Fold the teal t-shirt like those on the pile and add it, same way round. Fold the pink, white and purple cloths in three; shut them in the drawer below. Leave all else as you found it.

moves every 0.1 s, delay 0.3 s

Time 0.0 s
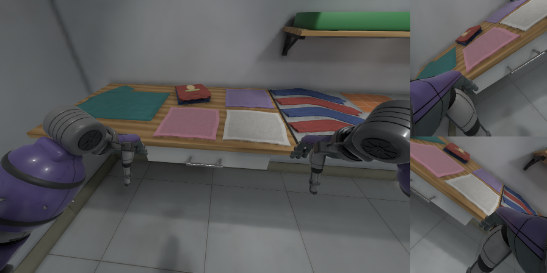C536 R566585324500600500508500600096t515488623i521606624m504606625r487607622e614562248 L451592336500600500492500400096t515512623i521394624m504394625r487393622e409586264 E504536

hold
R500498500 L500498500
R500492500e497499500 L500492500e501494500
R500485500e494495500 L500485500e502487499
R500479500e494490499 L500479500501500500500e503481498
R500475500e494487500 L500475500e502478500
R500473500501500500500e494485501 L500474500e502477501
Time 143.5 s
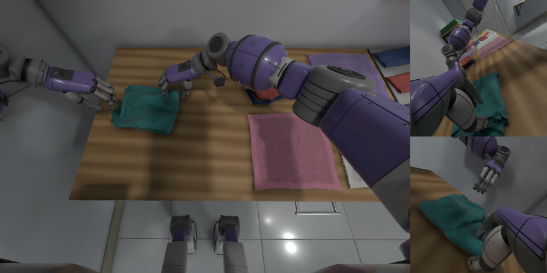C565 R475622343471596498405471494040t515519624i521574625m504574625r487575622e557563295 L427605320517598501403517483027t515474624i521433625m504432626r487431621e387564248 E500566

L507498501499486503500i500498500m500498500r500498500
L508499501499485503500t500504500i500496500m500497500r500497500
L508500501499485503500i500498500r500498500
L508500501500484502500
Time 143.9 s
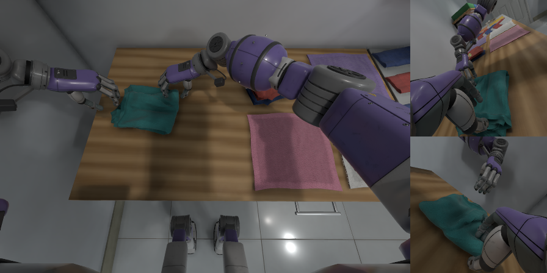C565 R475622343471596498405471494040t515519625i521574625m504574625r487575622e557563295 L430605321513599504408513463034t515477624i521429625m504428626r487428621e385561242 E500566

L508500501500484502500
Rt498496500 L509500501500483501500
L510500500499482501500
L510500500499481500500
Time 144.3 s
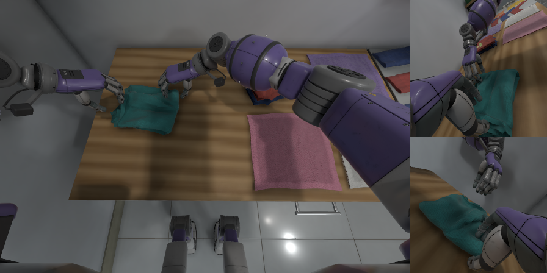C565 R475622343471596498405471494040t515519625i521574625m504574625r487575622e557563295 L433604321508600505418509443039t514480624i521426625m504426626r487426621e383559239 E500566

Rt499496499 L510501500499480500500
L511501499500480500500
L512502499499480500500
L512502499499480500500
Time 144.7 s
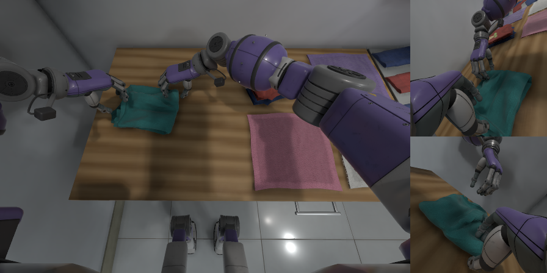C565 R475622343471596498405471494040t515519625i521574625m504574625r487575622e557563295 L437604321505600506436508424039t514480624i521426625m504426626r487426621e382558237 E500566

Rt499497501 L512502500499480500500
L513502499500480501500
L514502499500480501500
L514502499500480500500
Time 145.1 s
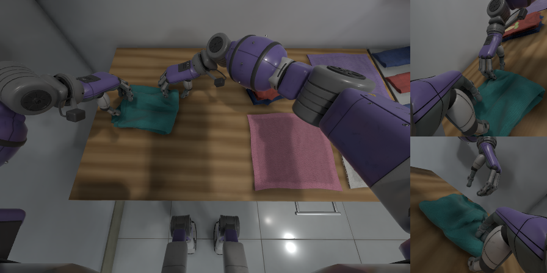C565 R475622343471596498405471494040t515519624i521574625m504574625r487575622e557563295 L441605321503600506460507409039t514480624i521426625m504426626r487426621e385564236 E500566

L514502499499480500500
L514503498499481501500
L515503498499482501500
Rt499497501 L516503497500483501500
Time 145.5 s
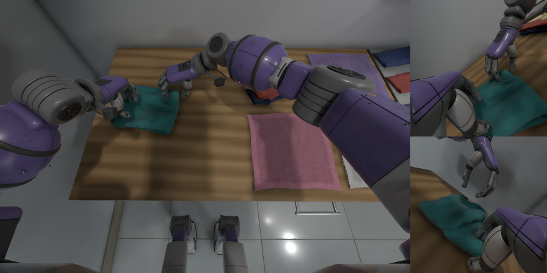C565 R475622343471596498405471494040t515519624i521574625m504574625r487575622e557563295 L447606320501600506488507401039t514480624i521426625m504426626r487426621e394576237 E500566

L517503495501485501500
L520504492502486501500
Rt499497500 L522505490503487501500
L523505489503487501500
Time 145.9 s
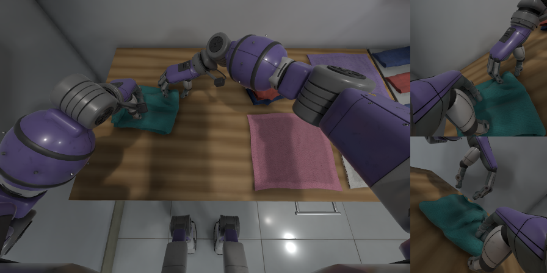C565 R475622343471596498405471494040t515519625i521574625m504574625r487575622e557563295 L453607319499600506514506401039t514480624i521426625m504426626r487426621e405586242 E500566

L522505488503488501500
L520505488502488501500e526512502
L517506490502488501500
L514506492502490501500
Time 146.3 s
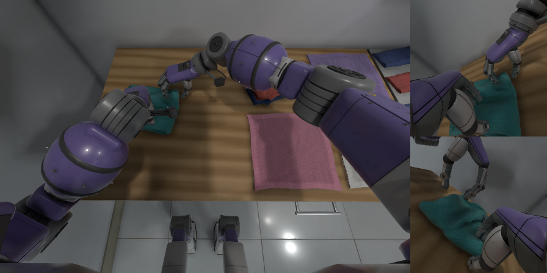C565 R475622343471596498405471494040t515519625i521574625m504574625r487575622e557563295 L462609315496599510533510406039t514480624i521426625m504426626r487426621e417594242 E500566

L511505494502491501500e522509494
L508505495501494501500e520508491
Rt499498500 L506505496501496501500e517506490
L504505497501497501500e512504491
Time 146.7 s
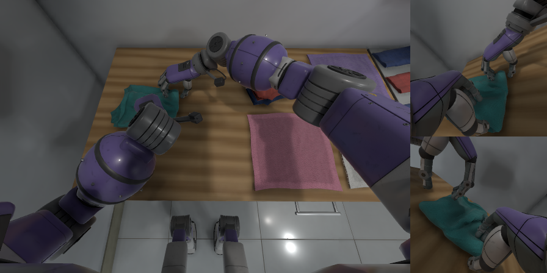C565 R475622343471596498405471494040t515519624i521574625m504574625r487575622e557563295 L469611311493599512547514413039t514480624i521426625m504426626r487426621e427598242 E500566

L504506498501497500500e512504491
L504506498501497500500e512504491
L503505499501497500500e511503491
L502504499501498501500e510503491
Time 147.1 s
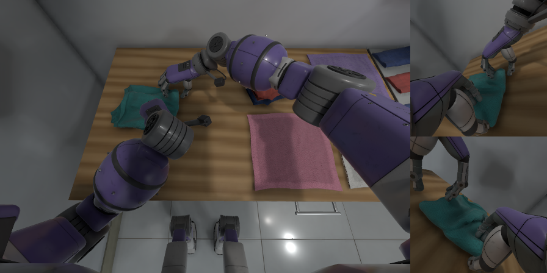C565 R475622343471596498405471494040t515519624i521574625m504574625r487575622e557563295 L471613309491599513552516416039t514480624i521426625m504426626r487426621e435601239 E500566

L501504500501498501500e509502492
Le505502495
L500501500
hold
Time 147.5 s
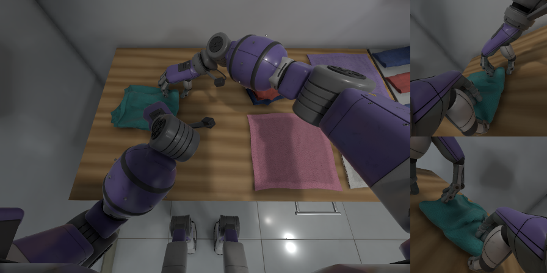C565 R475622343471596498405471494040t515519624i521574625m504574625r487575622e557563295 L472615308490598514555517418039t514480624i521426625m504426626r487426621e439602235 E500566

Rt500498501
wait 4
Rt500497500
hold
hold
hold
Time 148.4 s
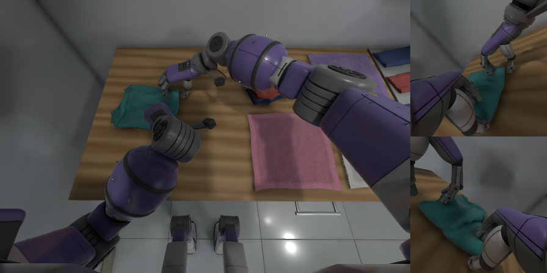C565 R475621343471596498405471494040t515519625i521574625m504574625r487575622e558563295 L472615308490598515556518419039t514480624i521426625m504426626r487426621e440603233 E500566

Rt499497500 L500503500
L500506500501500501500
L500509500
L500511500502500501500
L500511500502500501500
L500511499502500501500
L500509500
